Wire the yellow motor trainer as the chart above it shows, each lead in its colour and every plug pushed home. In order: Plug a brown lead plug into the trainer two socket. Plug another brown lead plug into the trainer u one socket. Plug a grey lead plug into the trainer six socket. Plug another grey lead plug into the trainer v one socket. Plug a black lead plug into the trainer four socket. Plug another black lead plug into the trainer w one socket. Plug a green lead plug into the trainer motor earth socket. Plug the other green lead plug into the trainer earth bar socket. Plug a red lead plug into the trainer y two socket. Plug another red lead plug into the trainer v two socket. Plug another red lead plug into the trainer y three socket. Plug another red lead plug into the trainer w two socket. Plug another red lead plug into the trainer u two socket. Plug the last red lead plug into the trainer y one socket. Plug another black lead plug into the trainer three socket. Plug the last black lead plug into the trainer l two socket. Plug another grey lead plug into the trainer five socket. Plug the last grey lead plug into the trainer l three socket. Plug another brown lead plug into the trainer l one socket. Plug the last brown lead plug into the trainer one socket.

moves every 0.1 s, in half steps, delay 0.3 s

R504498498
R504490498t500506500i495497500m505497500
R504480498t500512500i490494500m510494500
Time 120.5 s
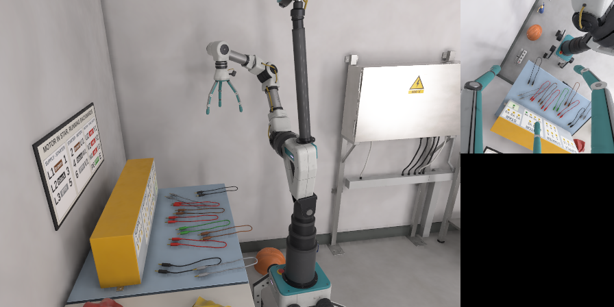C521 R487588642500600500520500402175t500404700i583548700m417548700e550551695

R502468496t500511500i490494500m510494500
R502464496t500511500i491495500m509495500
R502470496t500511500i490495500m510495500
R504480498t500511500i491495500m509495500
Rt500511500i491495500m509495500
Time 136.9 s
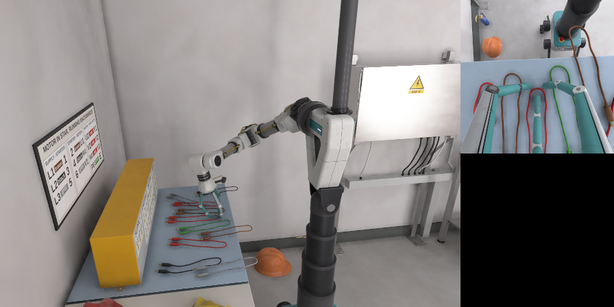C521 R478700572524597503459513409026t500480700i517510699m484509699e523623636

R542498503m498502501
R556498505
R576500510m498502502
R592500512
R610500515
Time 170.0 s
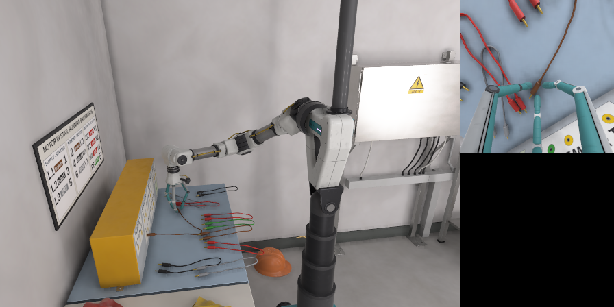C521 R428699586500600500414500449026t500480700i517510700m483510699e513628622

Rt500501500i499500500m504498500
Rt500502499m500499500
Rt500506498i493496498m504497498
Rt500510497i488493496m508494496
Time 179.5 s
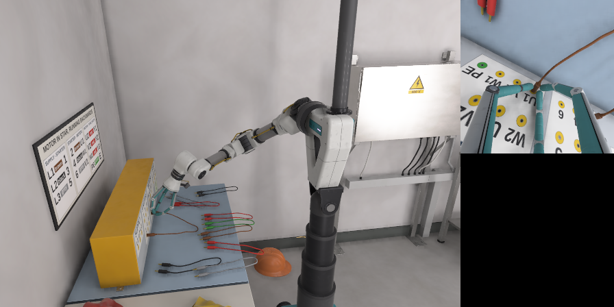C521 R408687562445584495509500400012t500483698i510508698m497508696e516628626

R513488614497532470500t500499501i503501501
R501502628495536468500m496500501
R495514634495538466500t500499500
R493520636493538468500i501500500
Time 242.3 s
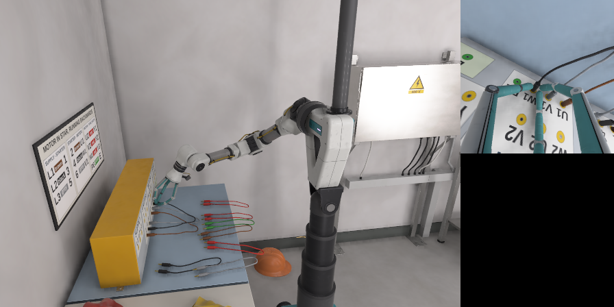C521 R406686583443582494510499401013t500483698i510507698m496508696e527632632

R619494449505492466500i502500501m496500501
R622508443507492464500
R622516439507490462500i501500500
R622518437507490462500
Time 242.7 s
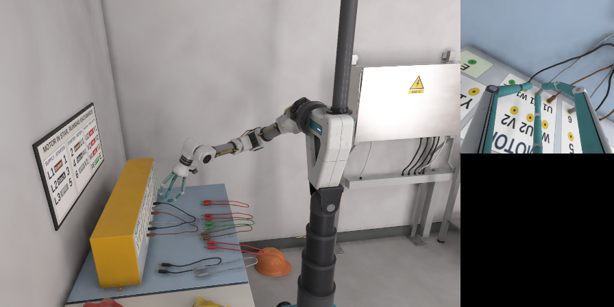C521 R419680580452588493513500401023t500481699i515509699m486509699e529628637

R622520437507490462500
R622520439509490462500
R618522439509492464500
R603524445509492466500
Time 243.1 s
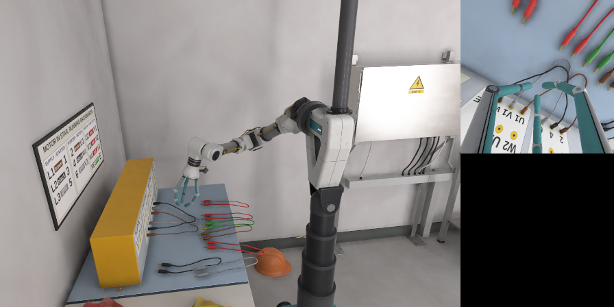C521 R440683570471595495518500402025t500481699i516509699m484509699e528628636

R587528454507494472500
R563530468505496480500
R543532479502496488500
R522524489
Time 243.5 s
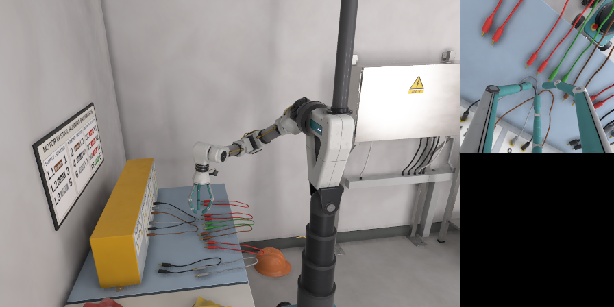C521 R461687561491600498523500403025t500481699i517510699m484509699e525631631

hold
hold
hold
hold
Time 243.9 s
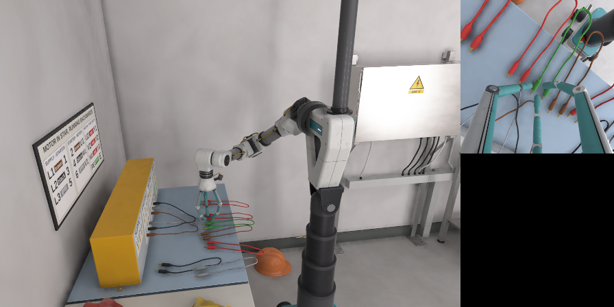C521 R469693557499600500525500403025t500481699i517510699m484509699e525634628

R502508498
R500520498500502500500
R500532496
R500536496
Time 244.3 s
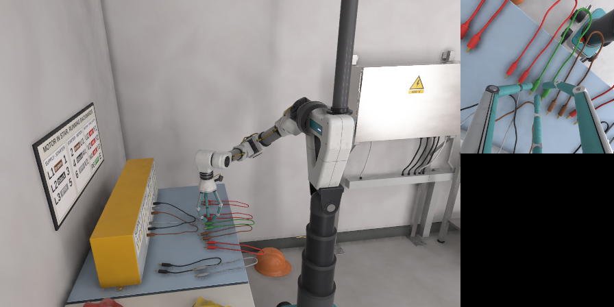C521 R470693557500600500525500403025t500481699i517510699m484509699e525635628

R500530496
R502522498
hold
hold
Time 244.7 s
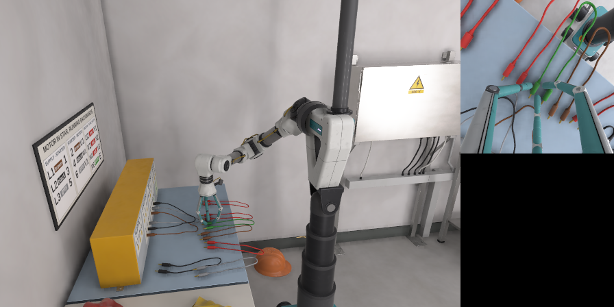C521 R469699556500600500524500403025t500481699i517510699m484509699e526636627

hold
Rt500505500i496498500m504498500
hold
Rt500505500
Rt500499500i501500500m504497500
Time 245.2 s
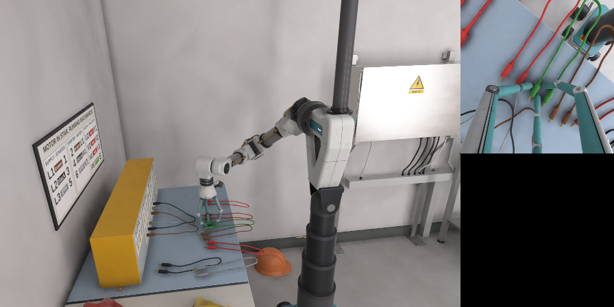C521 R469701556500600500524500403025t500481699i517510699m484509699e526637627

Rt500504499i496497499m504497499
Rt500508497i490494496m508495496
Rt500509497m508495496
R502500498t500509497i492494497
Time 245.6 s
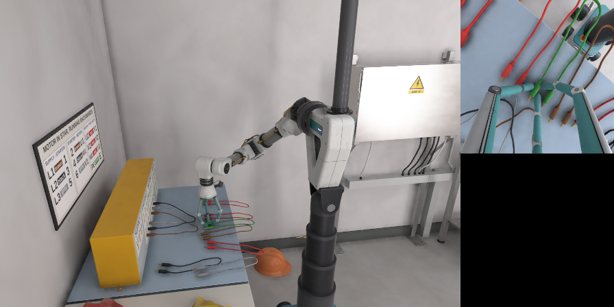C521 R469701556500600500524500403018t500484700i514508699m487508699e526637627

R504500498498500508500m506494498
R508502500493500522500
R512502502491500538500
R516504502489500546500
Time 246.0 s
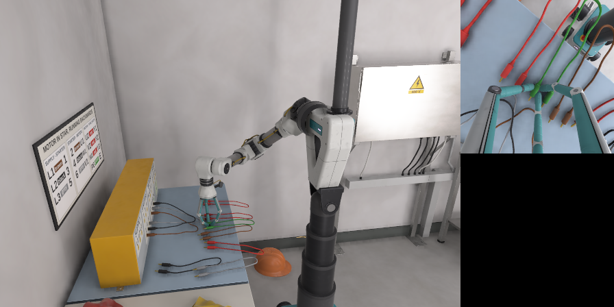C521 R469701556500600500524500403011t500486699i508507698m492507698e526637627

R516504502487500550500
R514504502487500550500
R514506500487500550500
R514506500487500550500
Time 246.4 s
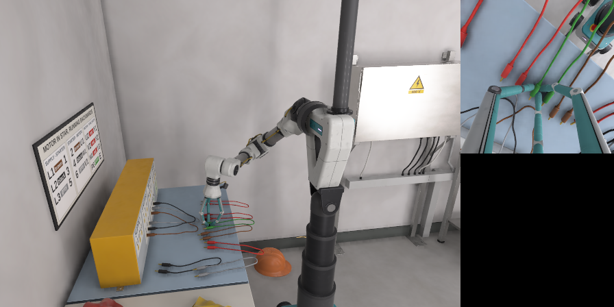C521 R469701556483599496524500403011t500486698i508508697m492507698e534637633

R514506498489498542500i499494499
R510504498491498528500
hold
hold
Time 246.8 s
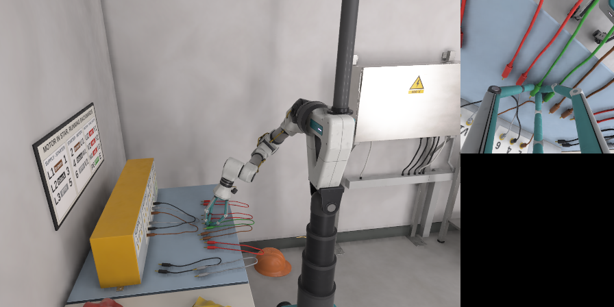C521 R469701557457590490524500403009t500486698i506508697m493507698e548636641

Ri501494500
hold
R500498498t500511497i499492499m506493497
R498488500502500494500t500514495i495490497m509490495
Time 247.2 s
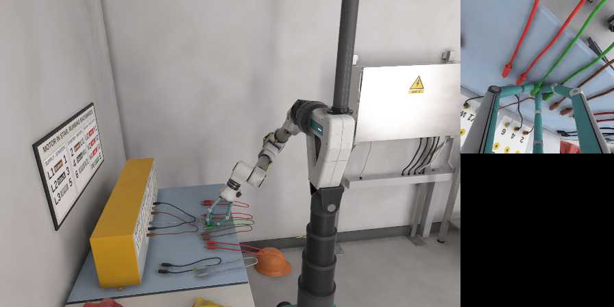C521 R470701556447583486525500403009t500486699i506507696m493507698e554636644

R492472502502500488500t500515495i494490497m510490495
R486450506502502486500i494490497m509490495
R482428510502502486500
R478406513502502486500i494489497m507490496
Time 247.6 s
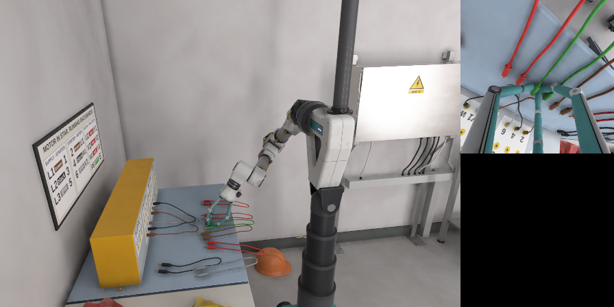C521 R470701556447584486525500403008t500486699i506507697m494506697e554636644

R471388519502504486500t500514495
R457380527502504488500
R445384537502504488500
R425406552504506490500
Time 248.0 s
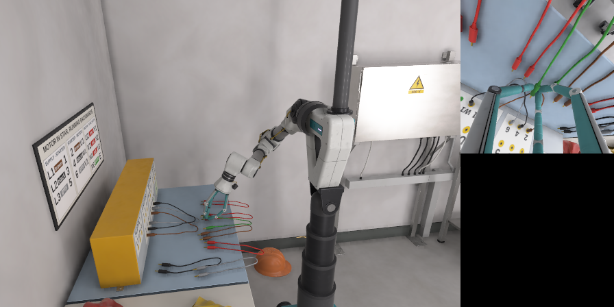C521 R467691558454588488524499403008t500486699i506506697m495506697e547632644

R410432564504506492500
R398464571502506492500
R392488575502506494500i494489496m506489496
R390502577
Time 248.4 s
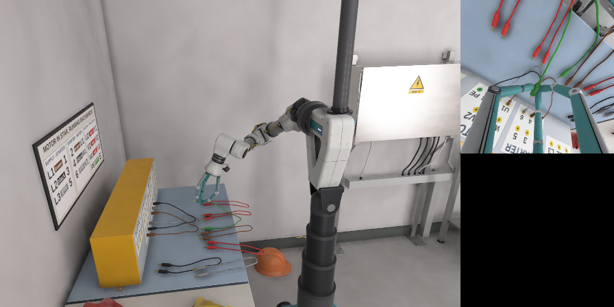C521 R459673564460591490521499402008t500486699i506506697m495506697e538623646

R390510577502504500500
R392516577500506508500
R394522577500506516500
R400538571500506518500
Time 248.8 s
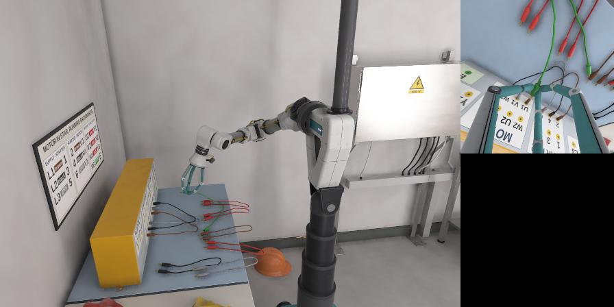C521 R442670577463593492518499402008t500485699i506506697m495506697e533619645

R410552564500506518500
R429566544
R451570527t500515495i495489497m505489497
R472562511
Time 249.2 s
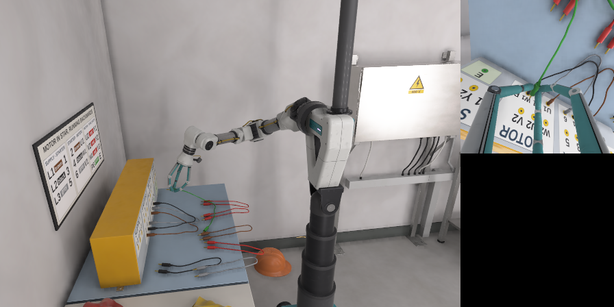C521 R423674590458591493515499401008t500485699i506506697m495506697e530619644

R486548502
R496528498
R500514498
hold
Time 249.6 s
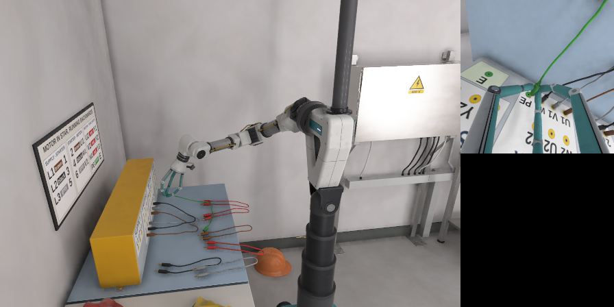C521 R413685596454589493513500401008t500485699i506505697m494505697e529623640

hold
hold
hold
Rt500516495i496488497m504489497
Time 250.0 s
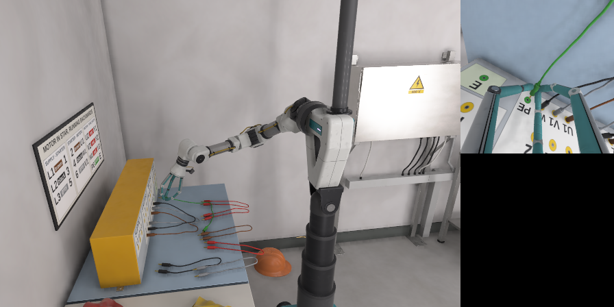C521 R412689596454588494513500401008t500485699i506505697m494505697e529625639

hold
hold
R492496496500504496500
R482496492500506492500
R476496489500508492500
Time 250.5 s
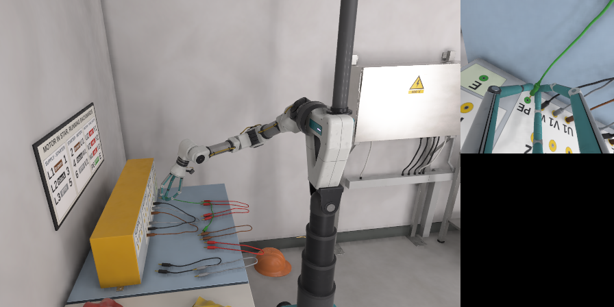C521 R412689596454588494513500401008t500485699i506505698m494505698e529625639

R476496489502508492500
R484498492
R488498494
R492502496t500516494i497489497m503489497
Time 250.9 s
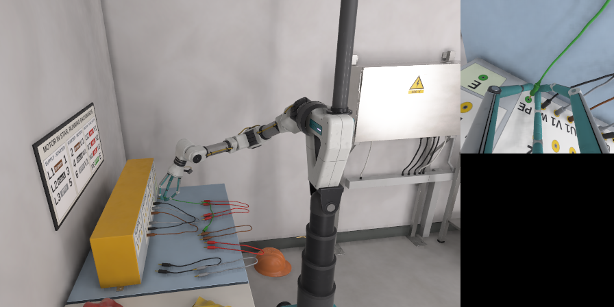C521 R410689596456590495511500401008t500485699i506505698m494505698e526626636

R494502496
R498500498500500510500
R500498498497500522500
R504496500497500536500
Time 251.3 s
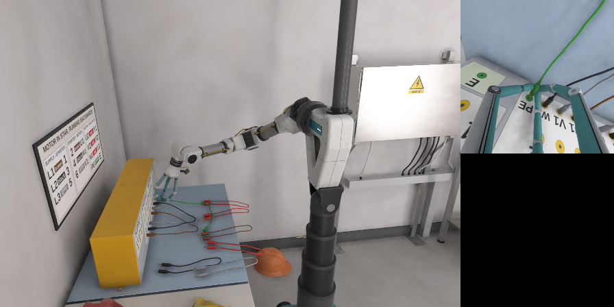C521 R407690595458591496508500400008t500485699i507505698m494505698e522626633

R506492498495500542500
R502490496497500528500
R498490496498500510500
R494492496500500500500
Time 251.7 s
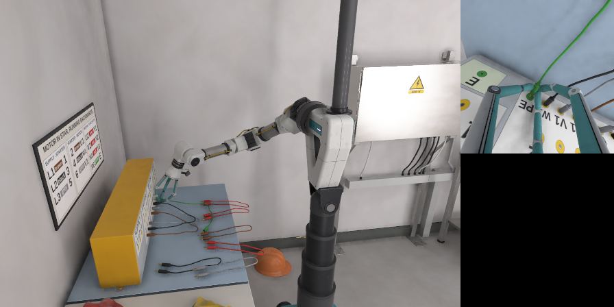C521 R406690595450586496508500400008t500485699i507505697m494505698e526628635

Rt500517494m501489497
hold
hold
Rt500527489i486484491m510483493
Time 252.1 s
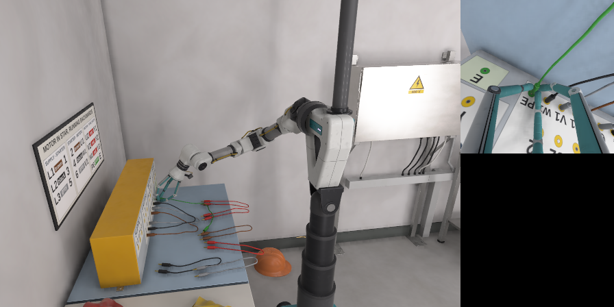C521 R405689595441581495508500400008t500485699i508504698m495505697e531629637

R498496496t500533485i478479486m518479488
R494496496t500533485i478479486m519478487
R488496496500502500500t500530487
R484498496m516477488
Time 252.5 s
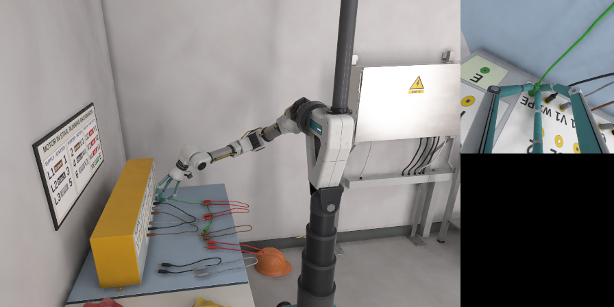C521 R405689595441581495508500400007t500485699i507504697m495505697e531629637

R484496494500502500500
R482496494500502500500
R480496493i478478486m513477489
R482498494500502500500
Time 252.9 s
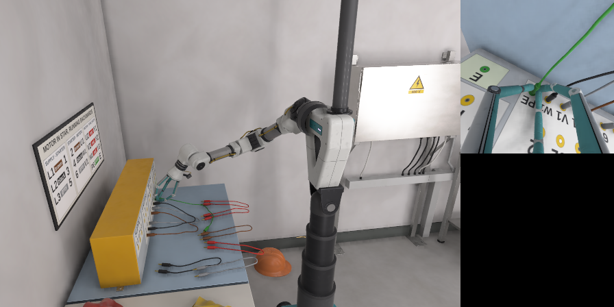C521 R404689594441581496507500400006t500486698i507505697m498505696e529630636

R484496496500502502500
R484498496m511477490
Rt500529489i471484484m522483486
hold
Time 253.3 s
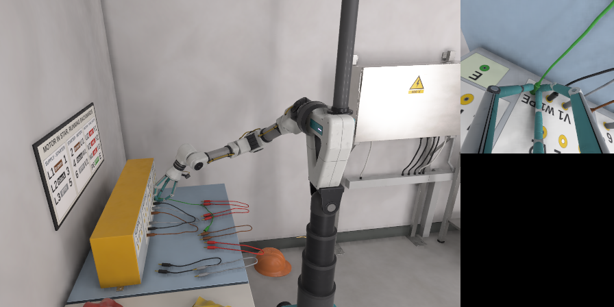C521 R402689594442581496506500400005t500486698i507504697m499505696e527630634

R486498496
hold
hold
R494498494
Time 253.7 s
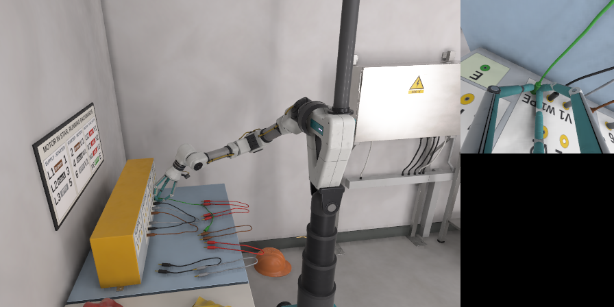C521 R402688594442581497505500400006t500487698i508505697m501506695e527630634

R500498496t500521493i477487489m515486491
R504498496t500507498i492495497m505495497
R506498496t500499500i501500500m500501500
Rt500499500i501500500m499501500
R506498496t500499500i501500500m499501500
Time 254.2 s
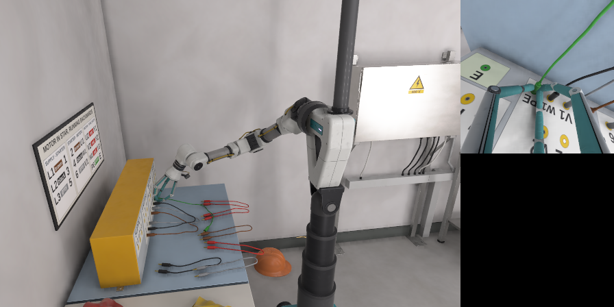C521 R402688594442581497505500400006t500487698i508505697m500506695e527630634

R510490496t500499500i501501500m498501500
R518480496
R532466497500498498500
R546456491500494496500i501500500m499501500
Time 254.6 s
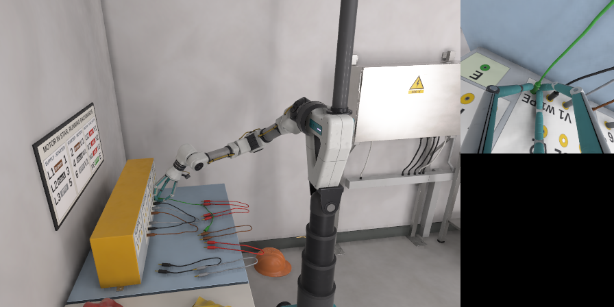C521 R402688594441581497505500400011t500483698i510506698m499507695e528630635

R569454478502480488500t500499500i504501501m492502502
R587460460505466480500t500499501i505502501m489502503
R598474442507454472500t500498501i504502501m490501503
R604490429509448470500m494501502
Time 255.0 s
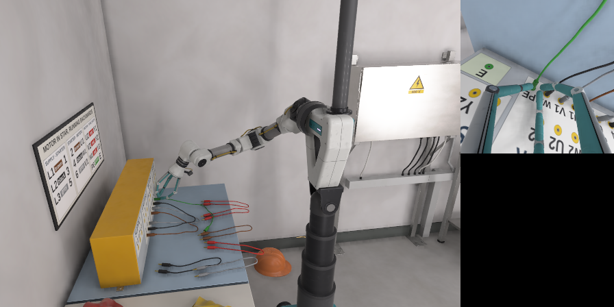C521 R407683593442582495507500400013t500483698i511507698m497508696e530628638

R604504417511444468500i501501501
R604510413513444468500m498500501
R602512411515444470500
R602514409517444470500m499500500
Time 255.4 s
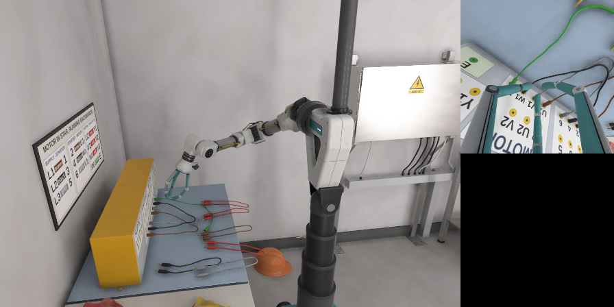C521 R424680583457589486532501405024t500481699i516509699m485510699e532621643

R602516409519444472500
R604516409523444475500
R604518409525446477500
R600518409525446479500
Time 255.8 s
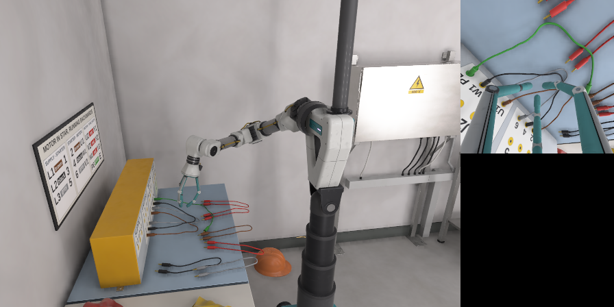C521 R441683569477596484560501420025t500481699i516510700m483510700e528620641

R590522418522452483500
R576524430520458487500
R555528449514470490500
R537528467510482494500
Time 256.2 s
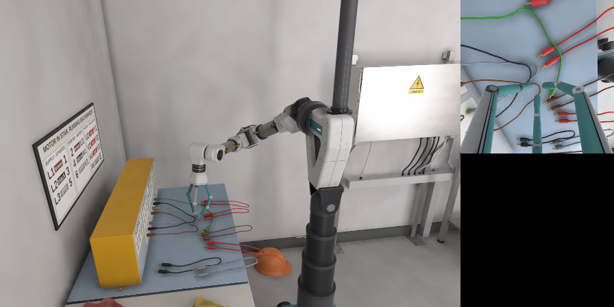C521 R459687554494599492582501442025t500481699i516510700m483510700e520624633

R520522485
hold
hold
hold
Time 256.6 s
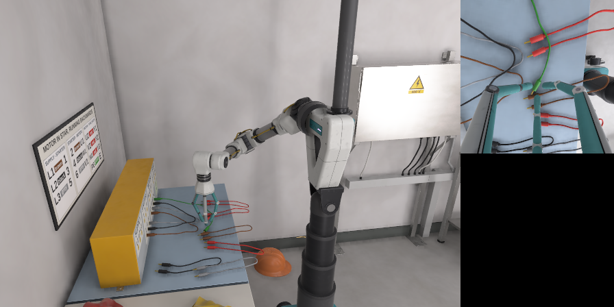C521 R468692547500600500590500456025t500481699i516510700m483510700e515627625

hold
R500512500
R500526502498500500500
R500536502
R502534500
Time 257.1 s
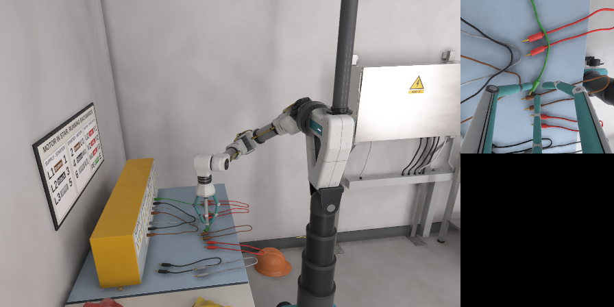C521 R469693546500600500590500457025t500481699i516510700m483510700e515628624

R502528500
R502520498
R502512496
R502506494t500502500i497498500m502499500
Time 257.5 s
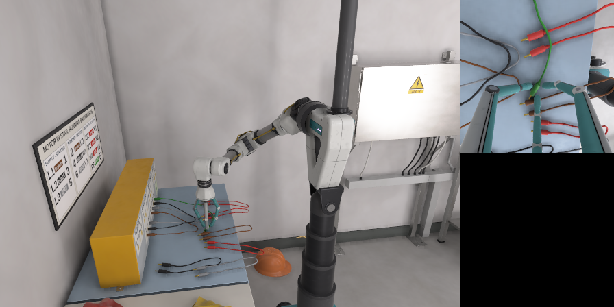C521 R468699547500600500590499457025t500481699i516510700m483510700e517630624

Rt500504500i496497500m504498500
R502502494m504498500
Rt500499500i496498500m504497500
Ri496498500m504497500
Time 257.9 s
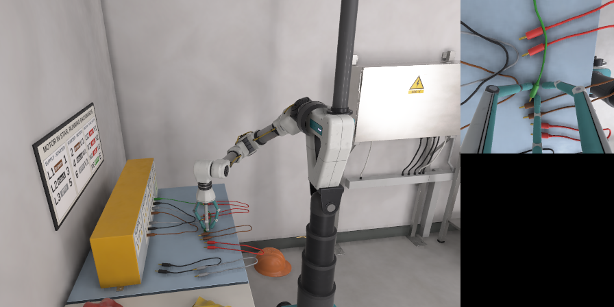C521 R468701547500600500590500457023t500482699i516509699m484509699e517631624

Ri496498500m504497500
Ri496498500m504497500
Ri496498500m504497500
Ri496498500m504497500
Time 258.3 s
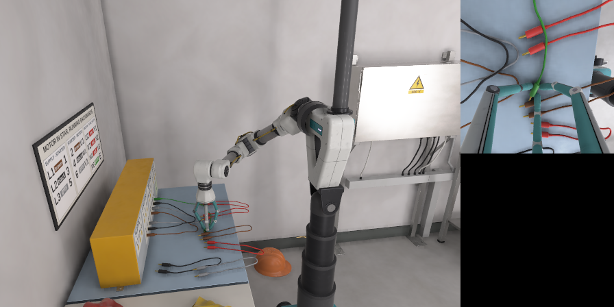C521 R468701546500600499590500457017t500482699i511506699m488508699e517631624

Ri496498500m504497500
Ri501500500m504497500
Rt500501500m505497500
Rt500501500i501501500
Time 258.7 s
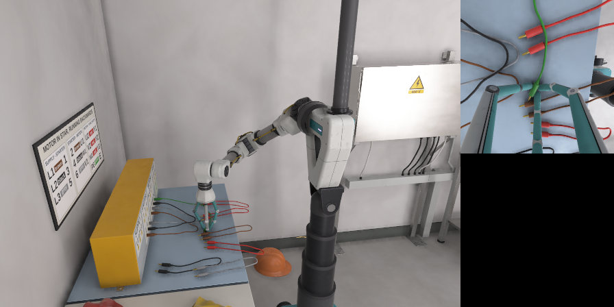C521 R468701546500600499590500457012t500481699i507504699m491506700e517631624

Rm504497500
Rt500503499i496498499m503497498
Rt500508498i491495497m508494496
Rt500509497i490494496m510493495
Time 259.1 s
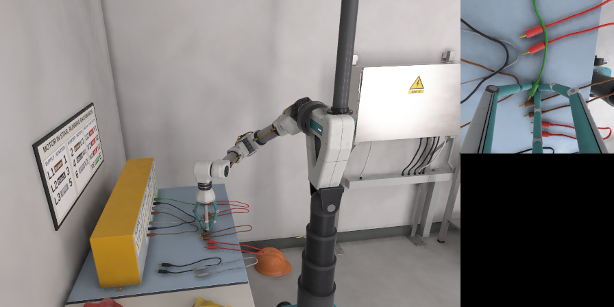C521 R468701546500600499590500457011t500480700i508505699m494504700e517631624

hold
R504502500500504500500t500508498
R504502500500524500500
R504502500498542500500
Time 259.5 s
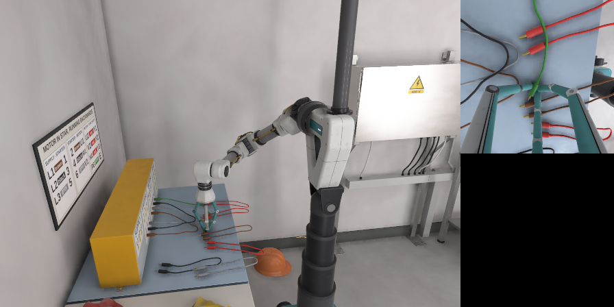C521 R468701546500600499590500457007t500482699i505503699m495504699e517631624

R506502502488540508500
R508504506474526517500
R512504508465512525500
R514506510459504529500
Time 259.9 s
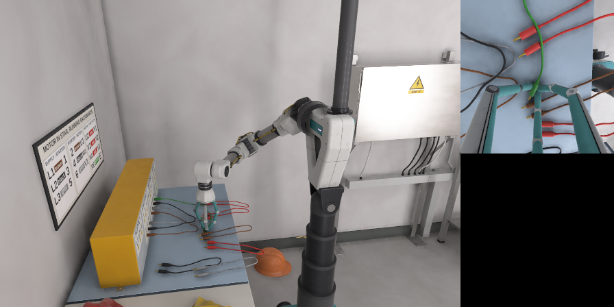C521 R468701546499600499584500445007t500482699i505503699m495504699e518632624

R512506510459500529500
R512508510459500531500
R510508508459500531500
R510508506461500529500
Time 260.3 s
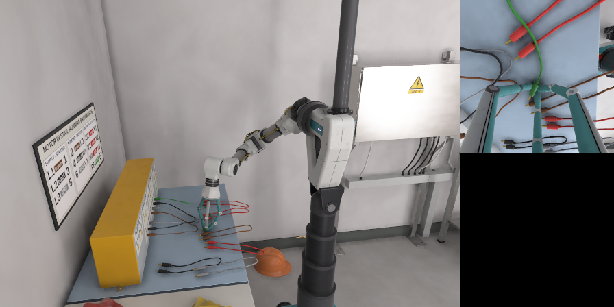C521 R468701546485597480579500439007t500482699i504503698m495504699e529631634

R508506504471498519500
R506504500484498512500
hold
hold
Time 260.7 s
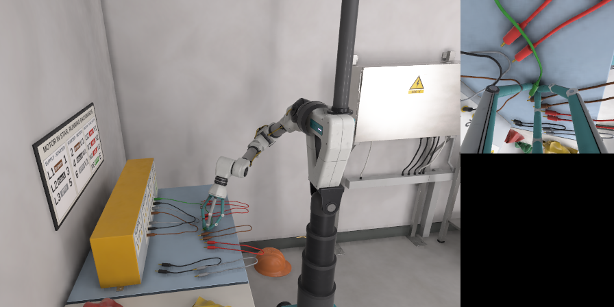C521 R468701547469586460579500439006t500482699i504503698m495504699e544627646

hold
hold
R500490502t500510497i491494496m512493495
R496474508500502498500t500513496i487492494m516490493
